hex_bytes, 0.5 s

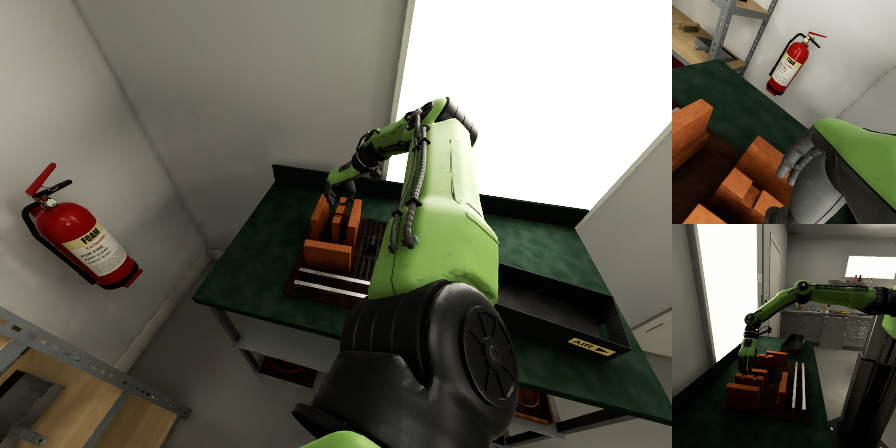R 11 535 643, 0 100 0, -99 0 16, 33, tips 15 23 124, 21 71 125, 4 71 125, -12 71 122. Base. Head -60 45. Camera 686, 0 70 71, 100 0 0

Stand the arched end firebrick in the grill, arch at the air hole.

8007F8A53800800800A6C800800800800800800800800800800800800800800800800800
